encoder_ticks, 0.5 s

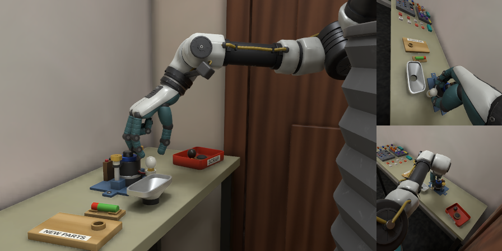R joints -5 42 102 53 -58 -18, 421 -390 86, 0 0 -100, 92 40 0, 31, tips 15 24 124, 24 70 126, 6 69 125, -10 41 65, -22 39 60. Torso joints 452. Base. Camera 349 397 284, -1 -98 -18, -100 1 0
1992,2527,3206,2650,1386,1838,31,15,24,124,24,70,126,6,69,125,-10,41,65,-22,39,60,452,0,0,2048

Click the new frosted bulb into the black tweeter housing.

1996,2509,3183,2644,1392,1816,30,15,24,124,24,70,126,7,69,125,-10,41,66,-21,39,59,452,0,0,2048
